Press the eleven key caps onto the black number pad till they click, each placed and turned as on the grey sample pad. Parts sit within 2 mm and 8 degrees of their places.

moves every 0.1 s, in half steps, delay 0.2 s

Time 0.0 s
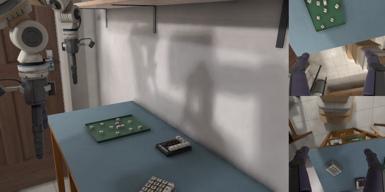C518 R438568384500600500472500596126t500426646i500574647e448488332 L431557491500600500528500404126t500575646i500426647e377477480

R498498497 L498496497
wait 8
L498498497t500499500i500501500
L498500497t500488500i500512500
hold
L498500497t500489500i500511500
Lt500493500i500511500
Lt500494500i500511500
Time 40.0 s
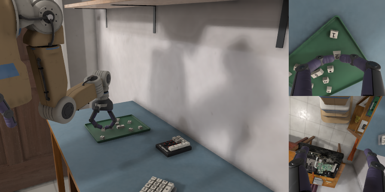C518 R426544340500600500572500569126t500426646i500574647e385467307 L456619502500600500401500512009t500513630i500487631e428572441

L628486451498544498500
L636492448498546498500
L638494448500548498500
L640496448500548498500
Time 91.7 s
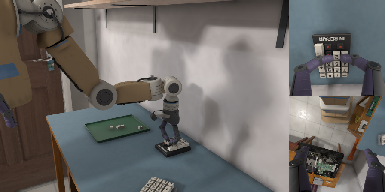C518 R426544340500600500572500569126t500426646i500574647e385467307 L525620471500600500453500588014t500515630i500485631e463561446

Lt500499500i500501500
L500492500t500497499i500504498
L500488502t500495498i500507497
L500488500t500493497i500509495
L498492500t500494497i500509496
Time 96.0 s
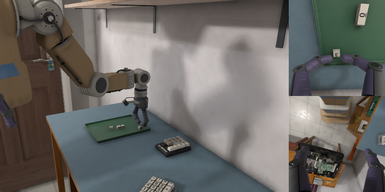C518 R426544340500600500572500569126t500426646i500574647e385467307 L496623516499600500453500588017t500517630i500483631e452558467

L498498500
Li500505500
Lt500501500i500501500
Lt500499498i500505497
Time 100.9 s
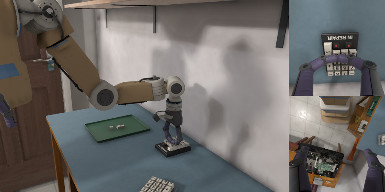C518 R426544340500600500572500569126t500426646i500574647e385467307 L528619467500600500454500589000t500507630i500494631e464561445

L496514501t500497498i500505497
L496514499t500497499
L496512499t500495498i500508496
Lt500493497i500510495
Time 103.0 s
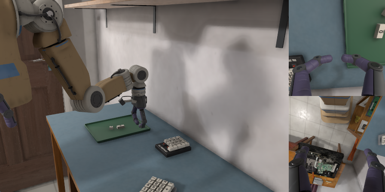C518 R426544340500600500572500569126t500426646i500574647e385467307 L492615500501600499459501591018t500518630i500483631e451566449

L437512557
L459514536502502500500
L480508517
L493502505
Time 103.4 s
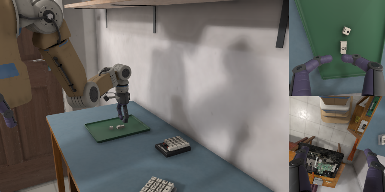C518 R426544340500600500572500569126t500426646i500574647e385467307 L474617515500600499461501592018t500518630i500483631e445565457

hold
hold
L498514502
L499528506
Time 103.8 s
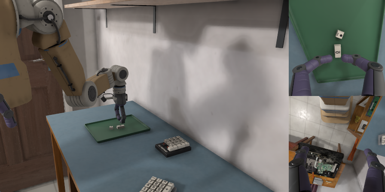C518 R426544340500600500572500569126t500426646i500574647e385467307 L472619518500600500462500592018t500518630i500483631e444565458

L499530504
L500520502500498500500
L500512500
L498504500500500500500t500495500i500505500
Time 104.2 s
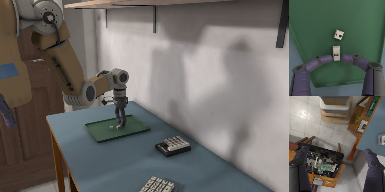C518 R426544340500600500572500569126t500426646i500574647e385467307 L472623518500600500462500592018t500518630i500483631e442565460

hold
Lt500495500i500505500
Lt500497500i500505500
Lt500500499i500504498
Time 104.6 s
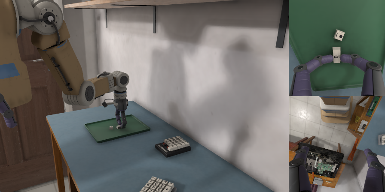C518 R426544340500600500572500569126t500426646i500574647e385467307 L473625518500600500461500592011t500514630i500486631e441564461

Lt500499498i500506497
Lt500497497i500507496
Lt500496498i500506497
Lt500495498i500506497
Li500507497
Lt500494497i500508496
L500494498500498500500
L507474489500490500500i500510495
L517452479500480500500t500493496i500511494
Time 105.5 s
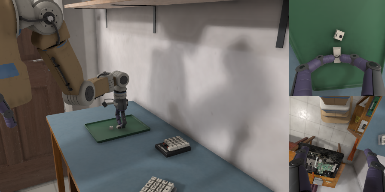C518 R426544340500600500572500569126t500426646i500574647e385467307 L473625518500600500461500592010t500514630i500488631e441564461

L538446458500460500500
L558456439500440500500t500492496i500512493
L576472423500422500500
L585486415500412500500
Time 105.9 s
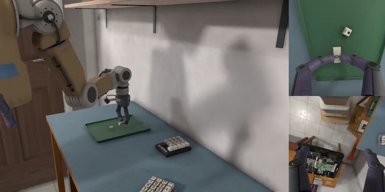C518 R426544340500600500572500569126t500426646i500574647e385467307 L477618514500600500448500586010t500514630i500488631e445565456

L586494409498408498500
L588496409498408498500
L590498408498408498500
L590498408500406498500
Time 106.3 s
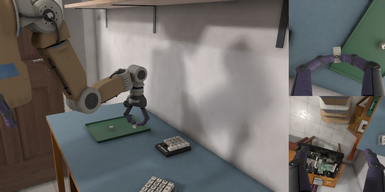C518 R426544340500600500572500569126t500426646i500574647e385467307 L494615497499600501409499541009t500514631i500488631e448567449

L579498418500416498500
L570500427500426498500
L548500451500448498500
L530500469500466498500
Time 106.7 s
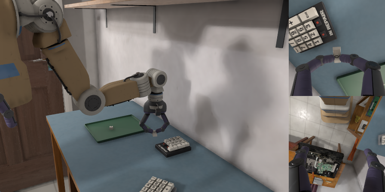C518 R426544340500600500572500569126t500426646i500574647e385467307 L513615479499600500402499479009t500513631i500488631e453565447

L512498486
hold
L498496500498500498500
L496498501
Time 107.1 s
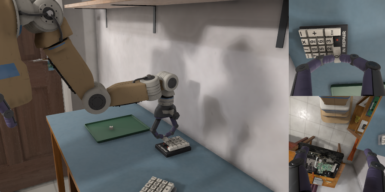C518 R426544340500600500572500569126t500426646i500574647e385467307 L520616471499600500412500453009t500513631i500488631e458564446

hold
hold
hold
L496506499
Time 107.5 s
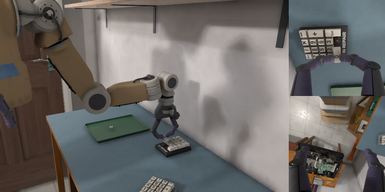C518 R426544340500600500572500569126t500426646i500574647e385467307 L520616471500600499412500453009t500513631i500488631e458564445

L494514499
L494516499
L496514501502502500500
L498510500
L496504501t500494496i500509495
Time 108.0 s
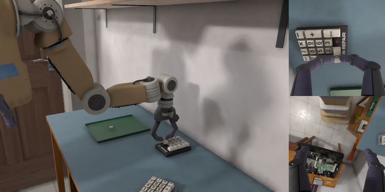C518 R426544340500600500572500569126t500426646i500574647e385467307 L520618471500600499412500453009t500513631i500488631e457564445

Lt500498499i500503499
Lt500501500i500499500
L498498500t500504500i500497500
Lt500505500i500495500
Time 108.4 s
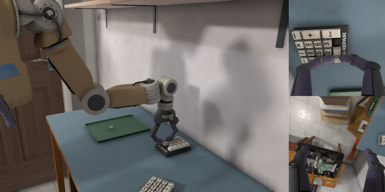C518 R426544340500600500572500569126t500426646i500574647e385467307 L520620471500600500411500454009t500514631i500488631e457564445

hold
hold
Li500497501
Lt500497499i500499500
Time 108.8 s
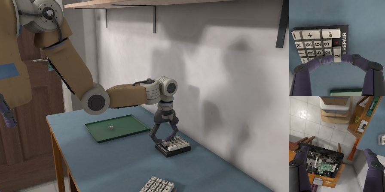C518 R426544340500600500572500569126t500426646i500574647e385467307 L520620471500600500411500454017t500518631i500485630e457564445

L498492498t500495498i500504498
L498488498t500493497i500507497
L496488499t500493497i500510495
Li500509496
Lt500499502i500502503
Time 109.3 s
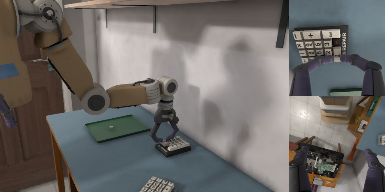C518 R426544340500600500572500569126t500426646i500574647e385467307 L520620471500600500411500454011t500514629i500487629e457564445

Lt500500503i500500504
Lt500499503i500501504
Lt500496501i500503501
Lt500495500i500504500
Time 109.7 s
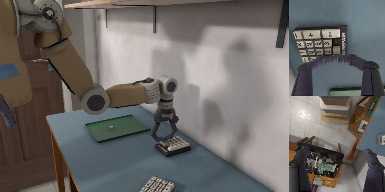C518 R426544340500600500572500569126t500426646i500574647e385467307 L520619471500600500411500454001t500510629i500492629e457564445

L498498500t500499499i500502499
L498504500t500498498i500504498
L498510500
L498512498
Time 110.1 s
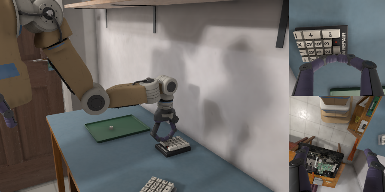C518 R426544340500600500572500569126t500426646i500574647e385467307 L520619471500600500411500454000t500507631i500494631e457564445

L496514499t500497499i500505498
L496514499t500495498i500509496
Lt500493497i500511495
hold
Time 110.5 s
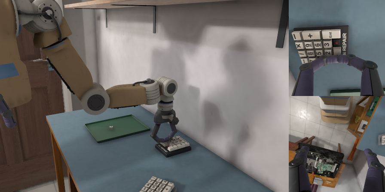C518 R426544340500600500572500569126t500426646i500574647e385467307 L520621471500600500411500454000t500507629i500495629e457564445

hold
L496492501t500494498i500510496
L494478501500498500500t500497499i500505498
L485470508500492500500t500505501i500495500
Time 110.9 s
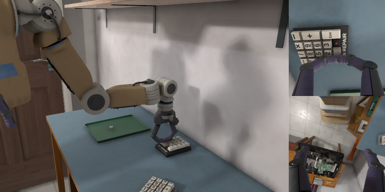C518 R426544340500600500572500569126t500426646i500574647e385467307 L520621471500600500411500454000t500507628i500496628e458564445

L470470518500486500500t500510502i500488501
L447476538500474500500t500510502
L423484557500460500500t500506500
L404490574500450500500
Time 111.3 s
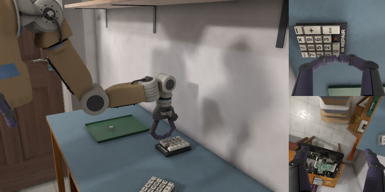C518 R426544340500600500572500569126t500426646i500574647e385467307 L518617473500600500414500450003t500511630i500492629e455565446

L391494584500442500500i500498500
L387496587500440500500
L383496589500438502500
L385496589500438502500
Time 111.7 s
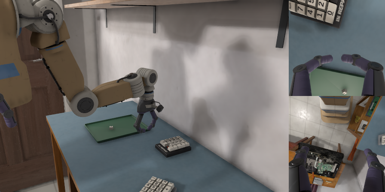C518 R426544340500600500572500569126t500426646i500574647e385467307 L500615486501600500434500425017t500517630i500484631e445568449

L387500587500440502500
L394504580502444502500
L409510570502452502500
L434514550502464502500
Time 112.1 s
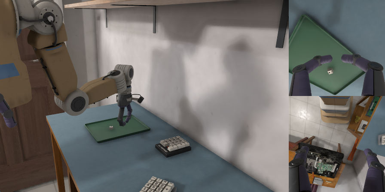C518 R426544340500600500572500569126t500426646i500574647e385467307 L477615504501600499472500404018t500517630i500483631e436568453

L460516530500478502500
L480510515500490502500
hold
hold
